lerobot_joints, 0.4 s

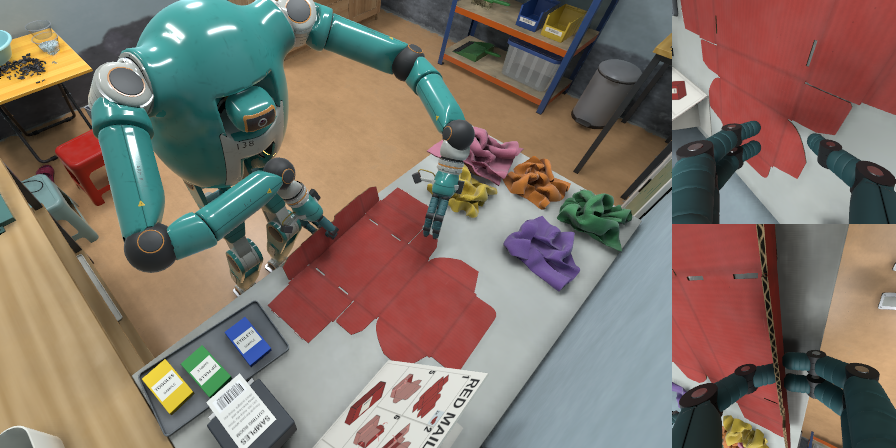R joints 68 42 -72 122 40 -76 -89, 406 -13 816, 37 27 -89, -92 -2 -39, 1, tips 0 -12 130, 12 6 131, -12 6 131. L joints 66 53 -50 79 -90 58 137, 609 167 861, 27 -50 -82, -21 80 -56, 48, tips 0 33 145, 12 -32 147, -12 -32 147. Torso joints 463. Base. Camera 823 -435 1633, -41 45 -79, 72 69 2
{"right_j1.pos": 68.2, "right_j2.pos": 41.9, "right_j3.pos": -72.4, "right_j4.pos": 122.4, "right_j5.pos": 39.9, "right_j6.pos": -75.9, "right_j7.pos": -88.9, "right_grip.pos": 1, "right_thumb_x.pos": 0.0, "right_thumb_y.pos": -12.0, "right_thumb_z.pos": 130.0, "right_index_x.pos": 11.5, "right_index_y.pos": 6.5, "right_index_z.pos": 131.2, "right_middle_x.pos": -11.5, "right_middle_y.pos": 6.5, "right_middle_z.pos": 131.2, "left_j1.pos": 65.9, "left_j2.pos": 53.3, "left_j3.pos": -50.2, "left_j4.pos": 78.7, "left_j5.pos": -90.0, "left_j6.pos": 58.2, "left_j7.pos": 136.6, "left_grip.pos": 38, "left_thumb_x.pos": 0.0, "left_thumb_y.pos": 33.1, "left_thumb_z.pos": 145.4, "left_index_x.pos": 11.5, "left_index_y.pos": -32.2, "left_index_z.pos": 146.9, "left_middle_x.pos": -11.5, "left_middle_y.pos": -31.9, "left_middle_z.pos": 146.8, "t1.pos": 463.4, "forward.pos": 0.0, "left.pos": 0.0, "turn_left.pos": 0.0}

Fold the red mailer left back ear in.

{"right_j1.pos": 72.2, "right_j2.pos": 43.3, "right_j3.pos": -69.2, "right_j4.pos": 125.8, "right_j5.pos": 45.8, "right_j6.pos": -79.6, "right_j7.pos": -88.0, "right_grip.pos": 0, "right_thumb_x.pos": 0.0, "right_thumb_y.pos": -2.5, "right_thumb_z.pos": 123.5, "right_index_x.pos": 11.5, "right_index_y.pos": -2.0, "right_index_z.pos": 125.7, "right_middle_x.pos": -11.5, "right_middle_y.pos": -2.0, "right_middle_z.pos": 125.6, "left_j1.pos": 59.7, "left_j2.pos": 50.6, "left_j3.pos": -42.6, "left_j4.pos": 68.2, "left_j5.pos": -80.0, "left_j6.pos": 51.6, "left_j7.pos": 124.0, "left_grip.pos": 38, "left_thumb_x.pos": 0.0, "left_thumb_y.pos": 33.0, "left_thumb_z.pos": 145.6, "left_index_x.pos": 11.5, "left_index_y.pos": -32.5, "left_index_z.pos": 147.2, "left_middle_x.pos": -11.5, "left_middle_y.pos": -31.7, "left_middle_z.pos": 146.8, "t1.pos": 463.5, "forward.pos": 0.0, "left.pos": 0.0, "turn_left.pos": 0.0}
